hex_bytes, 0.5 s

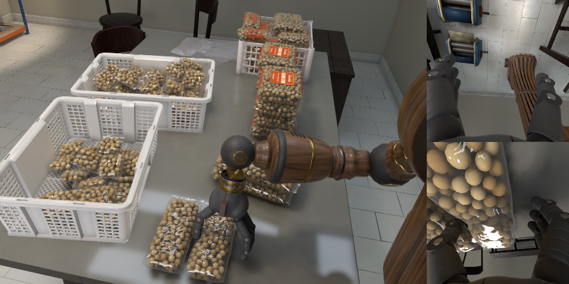R 51 699 569, -10 95 -28, 94 0 -34, 106, tips 0 -63 145, 23 61 147, 0 61 147, -23 61 146. L -124 381 -124, 0 100 0, 20 0 98, 126, tips 0 76 145, 23 -74 147, 0 -74 147, -23 -74 147. Camera 728, 3 58 82, 100 -4 0

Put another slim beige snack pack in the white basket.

7FF8177FE8008007FF5BA80088E7F58007598038007518028007478017E47FE7FD8008007FD000800800800800800800800800800800800800
